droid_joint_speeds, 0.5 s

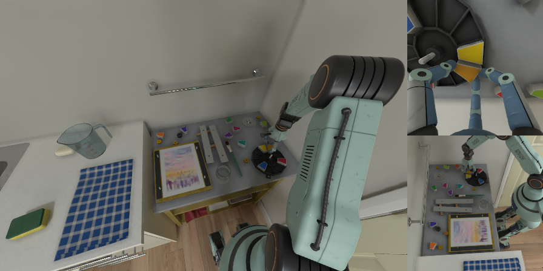R joints 34 36 101 7 35 -10, 405 -296 40, 1 -2 -100, 87 -50 2, 35, tips 0 -47 147, 12 9 147, -12 9 147. Torso joints 275. Base. Camera 46 191 700, 61 -16 -78, -25 -97 0

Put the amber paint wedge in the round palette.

[0.00, 0.03, 0.00, 0.00, -0.03, 0.00, 0.86, 0.000, 0.000, 0.000, 0.000, 0.000, 0.000, 0.000, 0.000, 0.000, 0.000, 0.000, 0.000, 0.000]
